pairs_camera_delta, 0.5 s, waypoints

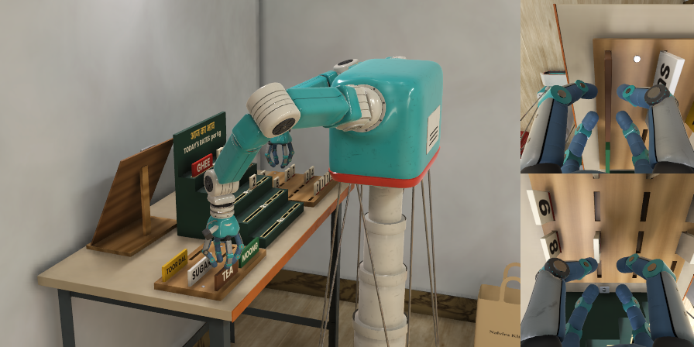R 69 -36 2605, 1 96 29, 40 26 -88, 33, tips 0 -23 123, 23 0 123, 0 23 123, -23 0 123. L -94 224 1883, 1 96 29, -92 12 -37, 34, tips 0 23 123, 23 0 123, 0 -24 123, -24 0 123. Base. Camera 1618, -1 -96 -29

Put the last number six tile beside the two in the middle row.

R: position x=+32 y=+4 z=+127 rotation rx=+0.1 ry=+0.0 rz=+0.0 grip=-1 thumb thumb_x=+0 thumb_y=-1 thumb_z=+0 index index_x=+1 index_y=+0 index_z=+0 middle middle_x=+0 middle_y=+0 middle_z=+0 ring ring_x=+0 ring_y=+0 ring_z=+0 | L: grip=-1 thumb thumb_x=+0 thumb_y=+0 thumb_z=+0 middle middle_x=+0 middle_y=+0 middle_z=+0 ring ring_x=+0 ring_y=+0 ring_z=+0 | base forward=+0 left=+0 turn_left=+0.0
